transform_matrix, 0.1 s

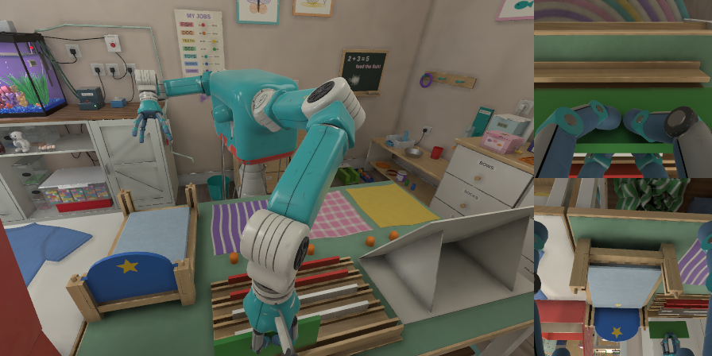R 396 8 226, 7 55 -83, -62 67 40, 126, tips 0 -73 123, 72 0 123, 0 72 123, -72 0 123. L 277 757 113, 0 -1 -100, 83 56 0, 7, tips 0 10 122, 12 0 122, 0 -10 123, -10 0 122. Base. Camera 386 953 546, -38 -78 -50, -91 42 3
right matrix: -0.779 -0.623 0.072 0.396 -0.489 0.675 0.553 0.008 -0.393 0.395 -0.830 0.226; gripper: 0.126; thumb: 0.000 -0.073 0.123; index: 0.072 0.000 0.123; middle: 0.000 0.072 0.123; ring: -0.072 0.000 0.123
left matrix: -0.557 0.830 0.004 0.277 0.830 0.557 -0.005 0.757 -0.007 0.000 -1.000 0.113; gripper: 0.007; thumb: 0.000 0.010 0.122; index: 0.012 0.000 0.122; middle: 0.000 -0.010 0.123; ring: -0.010 0.000 0.122
base: 0.000 0.000 0.000

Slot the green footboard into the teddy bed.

right matrix: -0.779 -0.623 0.072 0.396 -0.489 0.675 0.553 0.007 -0.393 0.396 -0.830 0.226
left matrix: -0.556 0.831 0.003 0.277 0.831 0.556 -0.005 0.757 -0.006 0.000 -1.000 0.130; gripper: 0.000; thumb: 0.000 -0.022 0.092; index: -0.030 0.000 0.074; middle: 0.000 0.033 0.070; ring: 0.032 0.000 0.072
